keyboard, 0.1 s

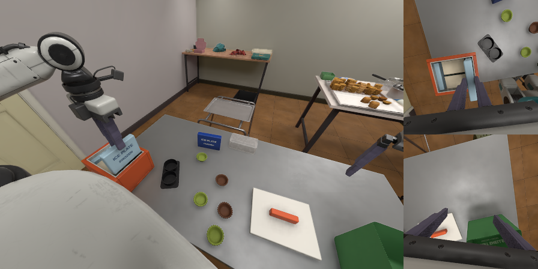R 479 336 172, 0 100 0, 69 0 -72, 128. L -275 311 309, 0 100 0, 89 0 -46, 22. Base. Camera 518, 0 66 75, 100 0 0

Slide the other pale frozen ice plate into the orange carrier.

L> f9 x4
